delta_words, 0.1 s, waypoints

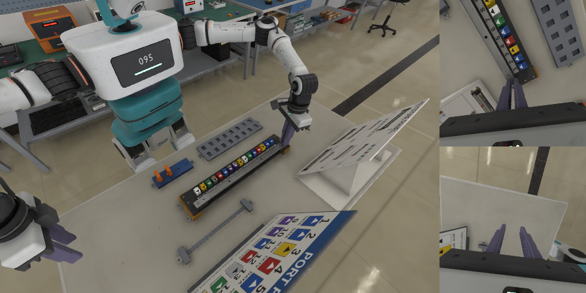R -354 496 116, 0 100 0, -65 0 76, 40. L 257 599 537, 0 100 1, -30 -1 95, 8. Base. Camera 679, -1 76 65, 100 1 0

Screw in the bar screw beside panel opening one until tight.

R left 1 tipaway 0 L right 0 cw 17 close 8 B499500500
